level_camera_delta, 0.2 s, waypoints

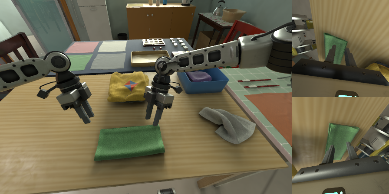R 24 394 259, -21 87 -45, 58 -26 -77, 38. L -217 370 254, 25 91 -32, -5 34 94, 29. Base. Head -6 46. Camera 1234, 0 72 70, 100 0 0

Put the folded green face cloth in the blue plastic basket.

R490498494509484501504 L494495499505499497503 B500500500
